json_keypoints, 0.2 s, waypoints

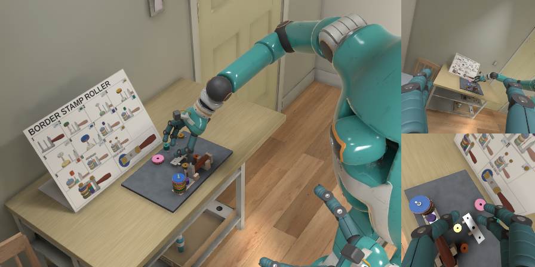R 408 -467 91, 58 -15 -80, 7 -97 23, 36, tips 0 -24 145, 12 36 146, -12 23 147. L 389 162 392, 38 -92 -7, -83 -37 43, 126, tips 0 75 145, 12 -74 147, -12 -74 147. Base. Camera 689 583 993, -26 -74 -62, -93 37 -5
{"right": {"points": [338.3, -448.8, 187.0, 405.7, -439.5, 84.3, 409.6, -494.0, 97.2], "thumb": [0.0, -24.0, 145.1], "index": [11.5, 36.0, 146.5], "middle": [-11.5, 22.6, 146.8]}, "left": {"points": [343.8, 272.9, 400.4, 328.6, 135.1, 423.0, 449.3, 189.0, 360.8], "thumb": [0.0, 75.2, 145.4], "index": [11.5, -74.1, 146.5], "middle": [-11.5, -74.1, 146.5]}, "base": [0.0, 0.0, 0.000]}

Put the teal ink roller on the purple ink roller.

{"right": {"points": [346.6, -461.5, 180.0, 414.1, -470.2, 77.2, 403.2, -524.3, 90.3], "index": [11.5, 35.5, 146.1], "middle": [-11.5, 22.6, 146.5]}, "left": {"points": [343.9, 272.9, 400.4, 328.6, 135.1, 423.0, 449.4, 189.0, 360.8]}, "base": [0.0, 0.1, 0.000]}
